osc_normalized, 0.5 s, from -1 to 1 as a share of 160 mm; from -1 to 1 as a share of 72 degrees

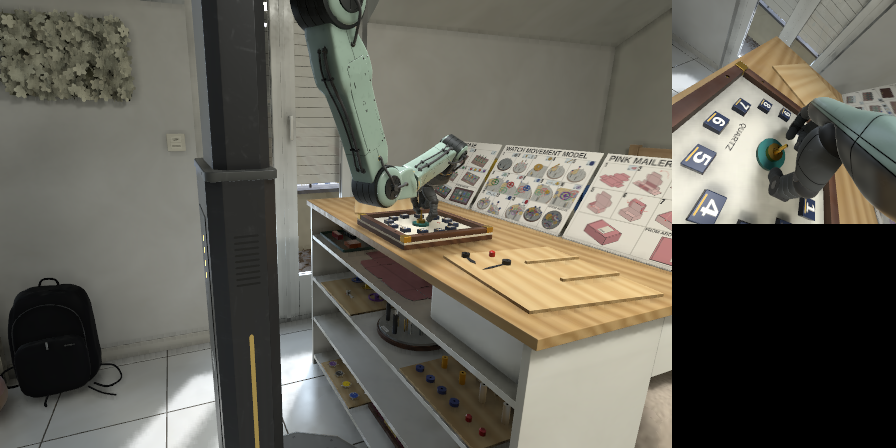R 540 307 52, 4 0 -100, 9 100 0, 33, tips 21 18 140, 22 87 130, 8 52 90, -13 48 80. Base. Camera -231 -804 371, 37 90 -25, 93 -38 0

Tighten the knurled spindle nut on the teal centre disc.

[-0.041, 0.003, -0.067, -0.009, 0.020, 0.410, 0.55, 0.004, 0.030, -0.024, 0.001, -0.007, 0.000, 0.000, 0.005, 0.001, 0.000, 0.003, 0.000, 0.000, 0.000, 0.000]
